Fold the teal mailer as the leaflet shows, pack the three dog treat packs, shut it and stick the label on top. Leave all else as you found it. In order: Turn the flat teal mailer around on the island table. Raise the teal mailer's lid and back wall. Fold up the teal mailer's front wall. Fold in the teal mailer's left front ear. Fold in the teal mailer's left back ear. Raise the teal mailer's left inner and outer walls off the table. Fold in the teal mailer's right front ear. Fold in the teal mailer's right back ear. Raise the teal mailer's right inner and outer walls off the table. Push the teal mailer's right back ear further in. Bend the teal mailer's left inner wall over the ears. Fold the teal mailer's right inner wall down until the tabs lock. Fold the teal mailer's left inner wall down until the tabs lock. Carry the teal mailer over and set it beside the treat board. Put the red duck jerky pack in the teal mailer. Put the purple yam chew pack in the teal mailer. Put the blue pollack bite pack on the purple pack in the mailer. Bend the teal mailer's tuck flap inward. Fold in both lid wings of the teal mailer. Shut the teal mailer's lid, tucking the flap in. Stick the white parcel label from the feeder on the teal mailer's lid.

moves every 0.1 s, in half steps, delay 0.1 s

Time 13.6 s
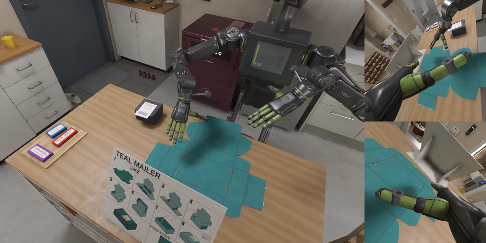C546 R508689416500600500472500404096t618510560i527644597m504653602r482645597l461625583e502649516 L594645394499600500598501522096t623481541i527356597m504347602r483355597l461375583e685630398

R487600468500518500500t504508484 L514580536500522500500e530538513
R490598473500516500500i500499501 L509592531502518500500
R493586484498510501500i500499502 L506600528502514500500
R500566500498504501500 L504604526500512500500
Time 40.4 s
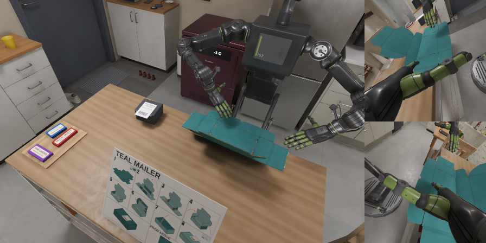C546 R553695471494597525577520439096t623519541i527644597m504653602r483645598l462623585e508643539 L655694403499600500600501499096t623481541i527357597m504346602r483355598l462377585e731658449

hold
hold
hold
L506494512498500500500
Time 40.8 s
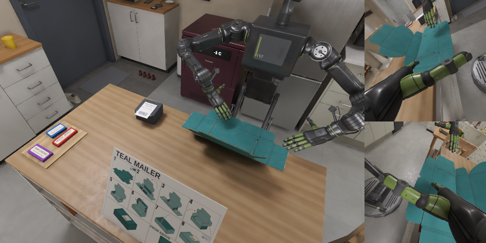C546 R552697468495596527577521439096t623519541i527644597m504653602r483645598l462623585e509643540 L653696400500600501600500499096t623481541i527357597m504346602r483355598l462377585e730658450

hold
hold
hold
hold
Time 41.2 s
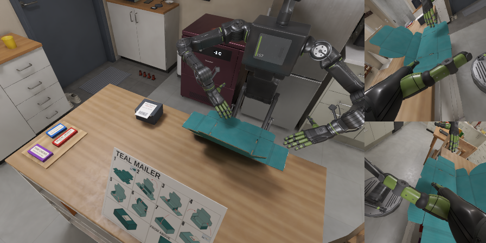C546 R553696470495596526577521439096t623519541i527644597m504653602r483645598l462623585e509643541 L654695402500600500600500499096t623481541i527357597m504346602r483355598l462377585e731658450

hold
R506496466505494505500 L493498531500488490500
R510494430507486512500 L486498562503476480500
R512494414509484514500 L482500570504472474500
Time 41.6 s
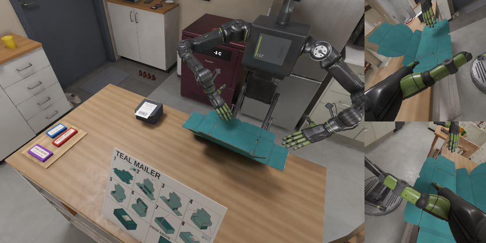C546 R553696467493596528577523441096t623519541i527644597m504653602r483645598l462623585e510644537 L653695404503600501600497503096t623481541i527357597m504346602r483355598l461377585e732657450

R510498414511484515500 L483498566504472474500
R512500414511482515500 L482500568503470476500
R511508425509484512500 L488504571503474480500
R507530452504490509500 L499512586500492492500
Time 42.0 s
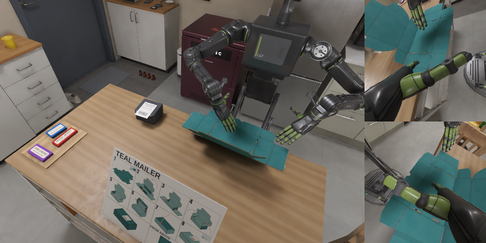C546 R555696446477591535581537455096t623519541i527644597m504653602r483645598l462623585e520643512 L650696421522597507594477526096t623481541i527357597m504346602r483355598l461377585e731657450

R503552480501496504500 L509522603499510506500
R496552501 L516528608499518514500
R490536506 L515532604498520516500
R492524506 L499544594495518519500e540480548
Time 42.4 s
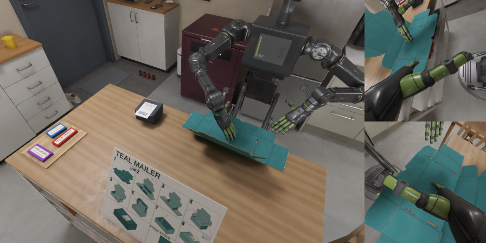C546 R555704441474590535582539458096t623519541i527644597m506655600r483645597l462623585e527645504 L652701442519598504596481520096t623481541i527357597m504346602r483355598l461377585e739653456

Rm496495506 L481554584495512523500e522518554
Rm494492510r499498502 L465556570497496524500e507558569
Rm492489512r498498503 L455554559497480524500
Rm490487513r497497503 L454546555495470519500
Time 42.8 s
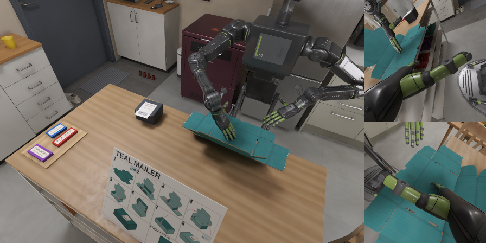C546 R555705441477592532583536457096t623519541i527644597m507656600r483645597l462623585e526647505 L647713459502600499598498517096t623481541i527357597m504346602r483355598l461377585e744656469

Rm488488512 L454538555496466516500
Rm487488511r498500500 L439534550497468512500
Rm487489509r500501498 L422534537497472505500
Rm489492506r502502498 L406522509498480501500
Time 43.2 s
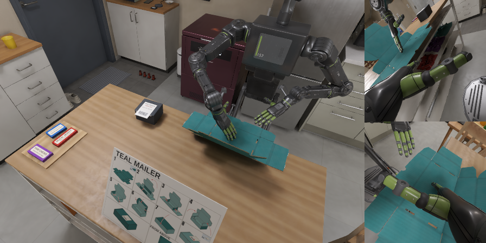C546 R555705441477592532584535458096t623519541i527644597m503653602r480644599l462623585e526647505 L635723471492600497591509540096t623481541i527357597m504346602r483355598l461377585e737676495

Rm491493505 L403506484500488500500
R491516502m494493507 L437476479
Rm496492509 L475450484
Rm501492510 L490438481r500499498l499499499
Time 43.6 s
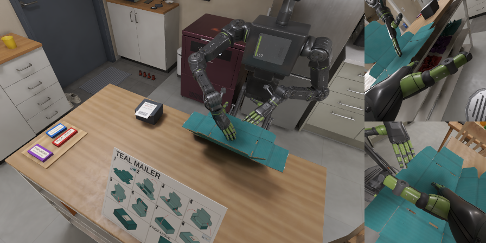C546 R555706441477592532584535458096t623519541i527644597m500655599r482646597l462623585e526647505 L619721469493600496588508547096t623481541i527357597m504346602r483356599l462378586e716692503

Rm504491510r500499501 L488432473498500500500r499498496l497498498
Rm507489512 L478434460499500498500r499495493l496497496
Rm508487514 L473442449501502496500r498493491l494496494
Rm508486514 L471452446505502489500r499492490
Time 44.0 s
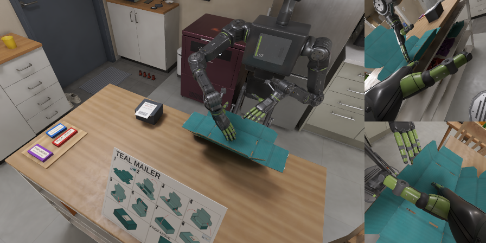C546 R555705440477592532583535456096t623519541i527644597m504655600r482645598l462623585e526647505 L615709463495600497588506548096t623481541i527357597m504346602r482357599l460377586e706696496

L473462449509500479500r499493492l497497495
Rm505489511 L472470451512500476500r499494494l500496494e404494408
Rm503491509 L474476453512500474500r498496495l504499499e421480399
Rm500492508 L477488458513500472500r496496495l504500501e436470405
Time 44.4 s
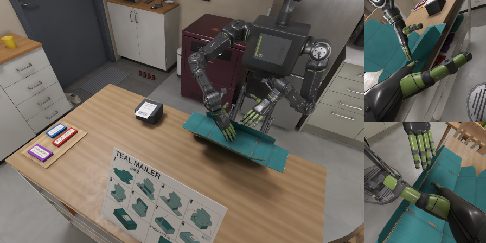C546 R555705440478592532582535455096t623519541i527644597m507654601r482645598l462623585e526647505 L610702454508600505588491547096t623481541i527357597m504346602r484355597l456374581e686698478

Rm498492508e506494491 L484490470515500473500r494497495l504503505e451466419
Rm496491510 L513474505510500484500r495499499l503503504e490470438
Rm495488512 L545458537m498499498r501503504l501502502e535464436
Rm494486514r501499501 L571456537504500493500m499500499r503506508l501501501e567442415
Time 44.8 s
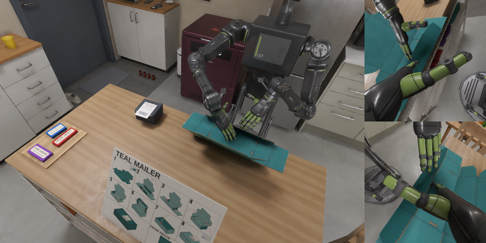C546 R554706440478592532583535456096t623519541i527644597m505656599r482645597l462623585e526646505 L609697451524596513585473545096t623481541i527357597m504347602r480351593l461376584e677691461

Rm494485514 L587460522507502487500r505506507e577424407
Rm496485514 L592464509510502484500m501500500r504504504e577424423
Rm498486513 L594468503510502482500r503500499e578428446
Rm500488512 L591476490510498482500r499498498e590422459
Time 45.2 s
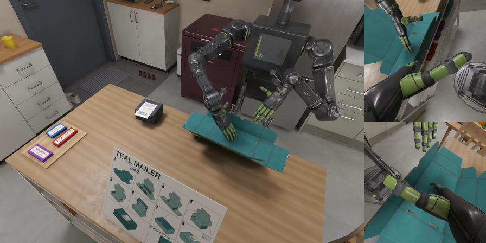C546 R555705440478592531583535457096t623519541i527644597m502654601r483644598l462623585e526646505 L628688456533593516583464542096t623481541i527357597m504347601r485358601l462377585e692677444

Rm502490511 L588488475513490480500r497497497e599412470
Rm503492509r499501499 L584502458515484479500e601406482
Rm504492510 L571516449513480478500e586414493
Rm503490511 L539538454510484484500e547456503
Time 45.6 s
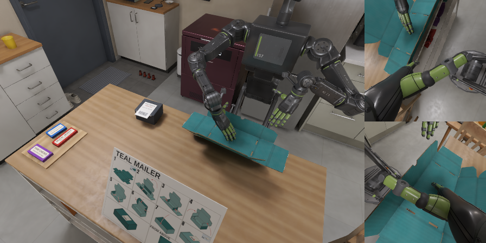C546 R555706440478592532583535456096t623519541i527644597m504655600r483645597l462623585e526646505 L646687449544586527573448545096t623481541i527357597m505347601r483355598l462377585e712659437

Rm502488512 L506554464506490491500
Rm501492509 L496538483
Rm500493507 L497512497
Rm498493507
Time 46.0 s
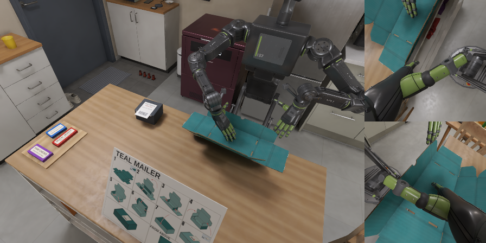C546 R554705440478592532583535456096t623519541i527644597m506655601r482645597l462623585e526646505 L649695443547581534567442547096t623481541i527357597m505347601r482355598l462377585e718655438

Rm496494506
Rm496491509r501499501
Rm496489512r501498502
Rm496487513r502497503 L489494487
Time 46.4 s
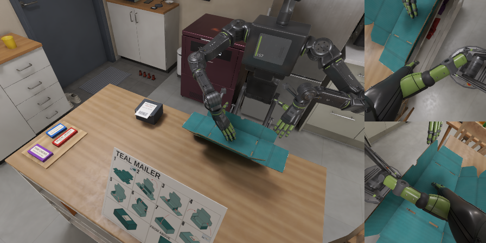C546 R554706440477592532583536456096t623519541i527644597m504656599r482646597l462623585e526646505 L649695443547582533567442547096t623481541i527357597m505347601r482355598l462377585e718655438

Rm497488512 L470486462500502500500
Rm498488512 L454480450500504500500e450498470
Rm500490511r500501500 L443482452e443488464
Rm501492510r499501500 L435486462498502500500m499499500e436484465
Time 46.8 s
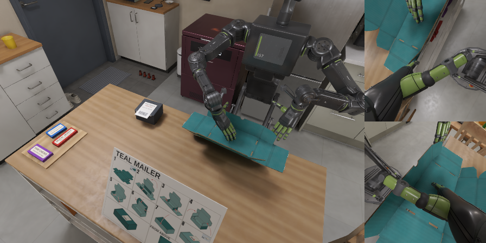C546 R555705440478592532583535457096t623519541i527644597m503654600r484643599l462623585e526646505 L642693435547582533568442546096t623481541i527357597m504347602r482355598l462377585e711655434

Rm501492509r498502498 L429490477m500500501e433484468
Rm502490511r497502498 L429496496m500500501e432494476
Rm501491509r496505493 L433500513i501498497e436502485
L443502526i502496495m500500499e450494486
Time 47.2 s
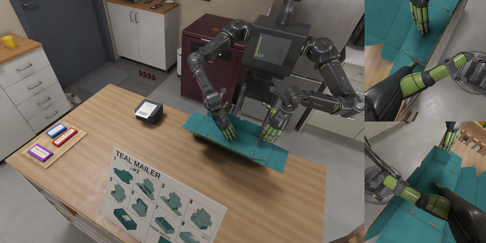C546 R554706440478592532583535456096t623519541i527644597m505655600r482646597l462623585e526646505 L627692431548581532567442546096t623481541i526358598m504347602r482355598l462377585e697653428

Rm500492508r499503495 L459502534i503496494m500499498e461494491
Rm499490511r502499501 L494496515499504504500i504496495m500497496e497494497
Rm498487513r503496505 L538484476496512507500i503499499m500495494e547482501
Rm497486514r502496505 L567484442496518509500i502502503
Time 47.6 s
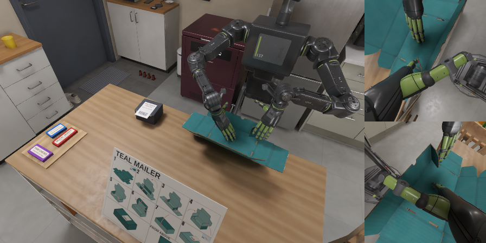C546 R554706440478592532583535456096t623519541i527644597m505656599r481648593l462623585e526646505 L622691434548583530569444545096t623481541i528353592m504347603r482355598l462377585e690652426

Rm497486514 L571496426496522509500i499506508m500498497
Rm497486514 L558508417496526509500i498504504m500501500
Rm498487513 L543514411495528511500i498501501m500502502
Rm499488512 L533516409497526512500m500502502
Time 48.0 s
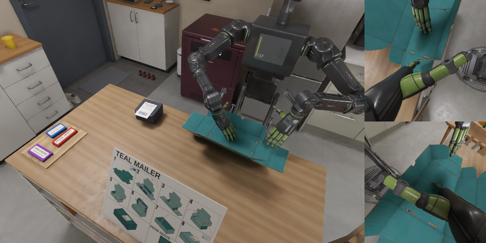C546 R555705440478592532583535456096t623519541i527644597m503654601r482645597l462623585e526646505 L635691417546587519580451533096t623481541i528358598m504345600r482355598l462377585e705647428

Rm500488512 L528514406497526512500i499499499
Rm501488512 L520516404495526513500
Rm501488512 L510518404493526513500
Rm502489512 L493518408493526511500
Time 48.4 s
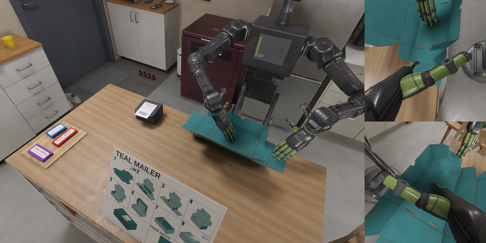C546 R555705440478592532583535456096t623519541i527644597m504654601r482645597l462623585e526646505 L641695395540591509590459518096t623481541i527357597m504347602r482355598l462377585e709646429

L471518411493526511500
L459522412491526510500
Rm500488511 L452524415489526510500
Rm499491509 L449524445490524508500
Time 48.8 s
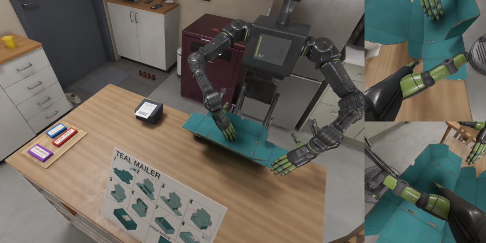C546 R555705440478592532583535456096t623519541i527644597m506655601r482645597l462623585e525646505 L634701374533594497594467502096t623481541i527357597m504347602r482355598l462377585e697647426

Rm498492508 L448526494490520506500
Rm497490510 L468518534493514504500
Rm496488512 L503498556
Rm495487513 L517478568i505497496
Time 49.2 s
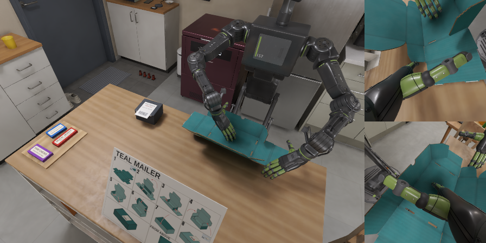C546 R555705440478592532583535456096t623519541i527644597m506654601r482645597l462623585e525646506 L627705373528595489595471492096t623481541i523359600m504347602r482355598l462377585e689650425

Rm494487513 L511464575500502500500i509494493
L495462577i511494493
L475466574i509497495
Rm497488511 L458476566i504500499
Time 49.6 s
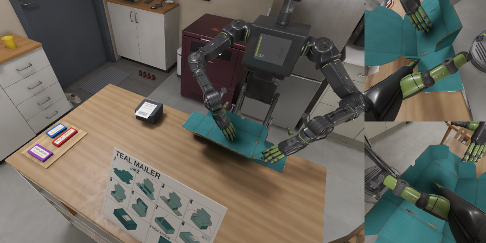C546 R555705440478592531583535457096t623519541i527644597m503653602r482645597l462623585e525646506 L628698389528595488595471492096t623481541i532353593m504347602r482355598l462377585e701650427

Rm498488511 L445488559i497499499
L441502544i491495493
Rm499488511 L444514522i487495492
Rm500488511 L481510510i493497496
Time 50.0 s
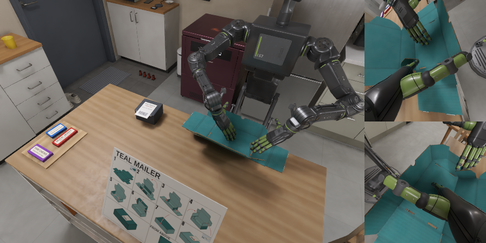C546 R555705440478592531583535457096t623519541i527644597m504653602r482645597l462623585e526646505 L616697399528595488595471491096t623481541i527353593m504347602r482355598l462377585e696652427

Rm500489511 L544492506i501500500m502499499e542488506
Rm499491510 L582486502499494504500i505501502e585480516
Rm497493508 L586494501497484514500i504503504m501499499
Rm496493508 L579506506494476517500i502503504
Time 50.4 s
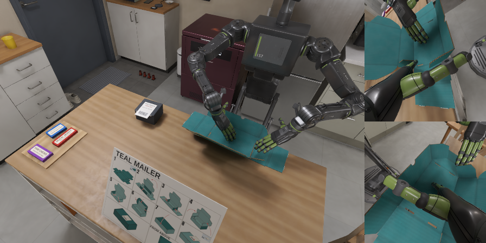C546 R555705440478592532583535457096t623519541i527644597m505654601r482645597l462623585e525646505 L625697400526596488596473495096t623481541i526353593m505346602r482355598l462377585e702650428

Rm496492509 L575512513492472519500i501501501m499500500
Rm496491510 L574514525490472518500
Rm496490511 L579516539486472515500i500498497
Rm496488512 L579518549485470513500
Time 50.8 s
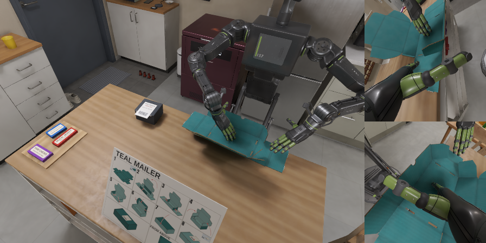C546 R555705440478592532583535457096t623519541i527644597m504655601r482645597l462623585e525646505 L642699403515598485598488516096t623481541i527357597m505346601r482355598l462377585e725647439

Rm496490510 L578520553485470513500
Rm497492508 L564522554487474513500i500497496
L542526557487480511500
Rm498493507 L531530561486482507500
